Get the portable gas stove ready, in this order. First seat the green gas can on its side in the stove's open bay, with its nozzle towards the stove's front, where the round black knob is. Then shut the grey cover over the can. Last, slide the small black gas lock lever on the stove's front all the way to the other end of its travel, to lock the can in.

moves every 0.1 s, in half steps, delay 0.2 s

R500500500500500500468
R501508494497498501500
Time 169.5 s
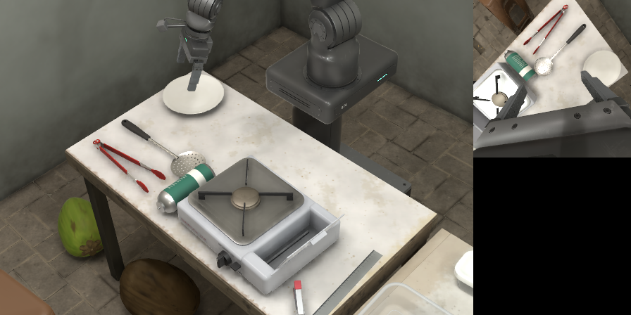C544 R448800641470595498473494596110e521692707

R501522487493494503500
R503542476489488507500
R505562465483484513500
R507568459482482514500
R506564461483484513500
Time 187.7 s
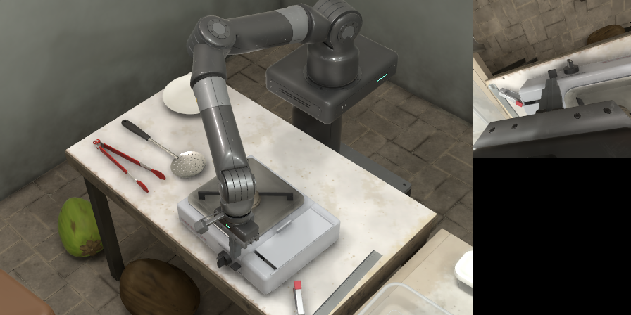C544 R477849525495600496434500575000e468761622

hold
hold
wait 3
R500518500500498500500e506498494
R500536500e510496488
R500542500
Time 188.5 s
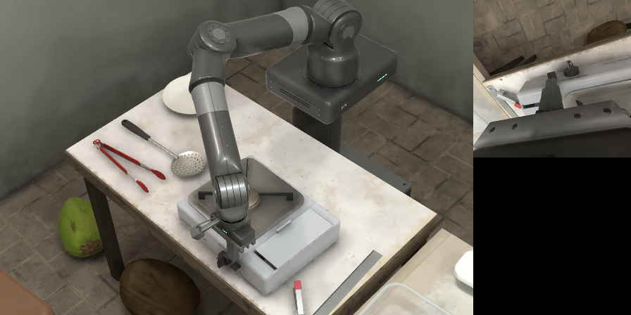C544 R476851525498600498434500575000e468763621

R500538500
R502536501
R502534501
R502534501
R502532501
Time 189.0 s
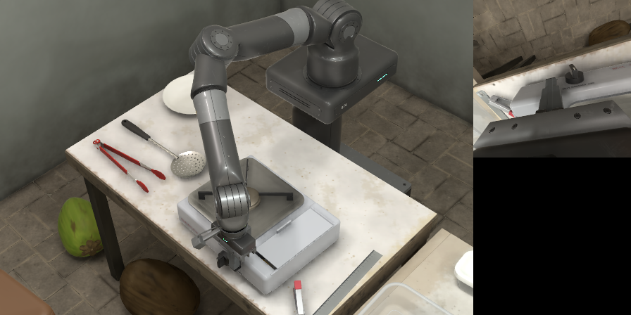C544 R476860525498600498434500575000e469765619

R502522501
R502512501
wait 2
R502494501500500500540
R502470501500500500540
R500434500499500502540
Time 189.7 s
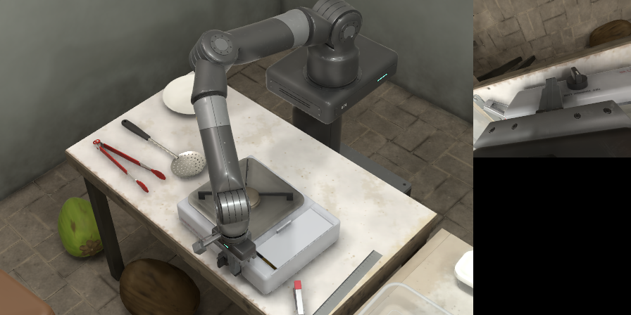C544 R476864525498600498433500575000e468767618

R500410500498500503540
R504410500490500512540
R508424503482500522540
R508440505476500527540
R510450506473500528540
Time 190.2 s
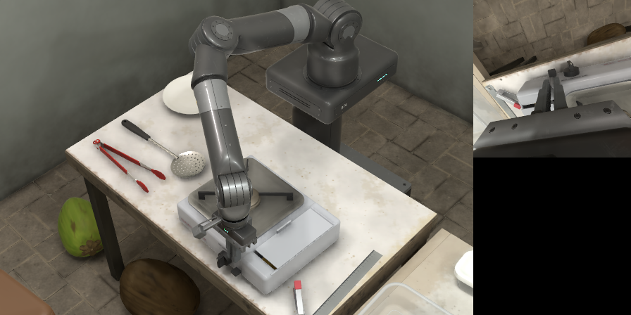C544 R476849525494600495433500575013e469757622

R511456505472498530540
R511456505474500531540
R511454505474500531540
R510454506474500531540
R510456506476500527540
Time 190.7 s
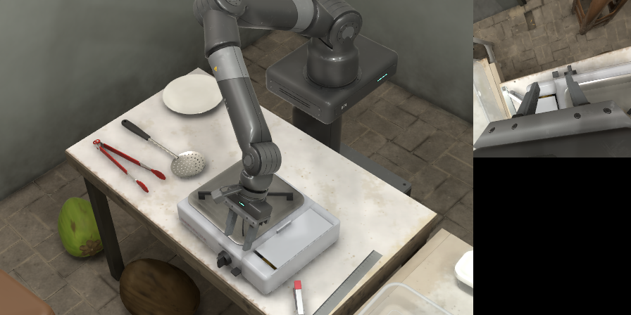C544 R479835527467590471433500575062e477734630

R508462505478500524534
R508470503483500520500
R506480501489500514500
R504490500494500506500
hold
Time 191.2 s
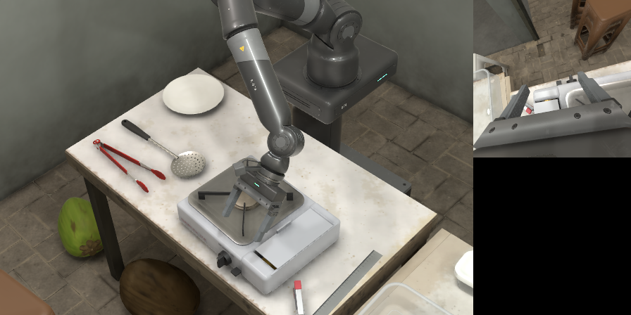C544 R481826528450575455433500574103e482725632

hold
hold
hold
hold
hold
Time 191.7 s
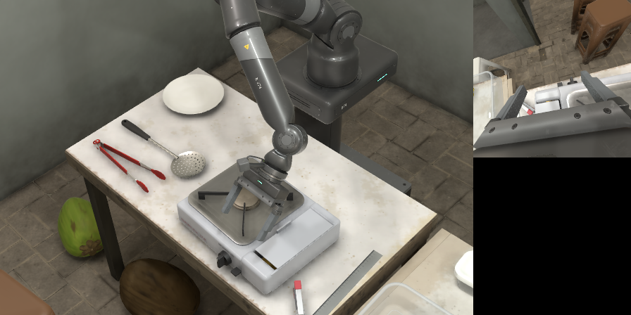C544 R482825528449572454433500574110e483725632

hold
hold
hold
hold
hold
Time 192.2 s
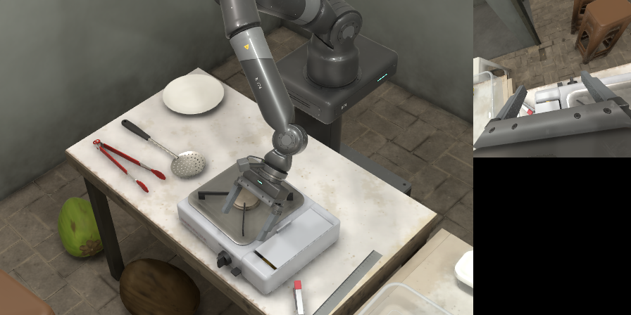C544 R482825528449572454433500574110e483725632

done
